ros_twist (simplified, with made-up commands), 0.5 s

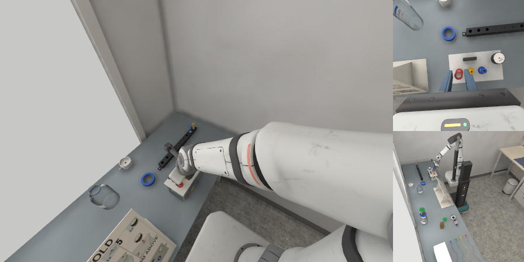R 163 397 226, 0 38 -93, 100 1 1, 28. Base. Head 33 46. Camera -9 193 755, 59 37 -72, 54 -84 0

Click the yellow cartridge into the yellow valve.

twist: {linear: {x: 0.113, y: 0.055, z: 0.010}, angular: {x: 0.04, y: 0.00, z: -0.06}}
gripper: {position: 0.028}
cmd_vel: {linear: {x: 0.000, y: 0.000}, angular: {z: 0.000}}
head: {pan: 0.00, tilt: 0.00}
